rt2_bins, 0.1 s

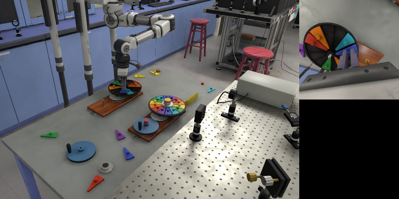R 515 -346 94, 0 0 -100, 46 -89 0, 10. Base. Camera 1123 -1282 693, -37 77 -52, 89 45 2

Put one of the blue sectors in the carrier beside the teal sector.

0 128 128 126 128 128 128 238 128 128 128
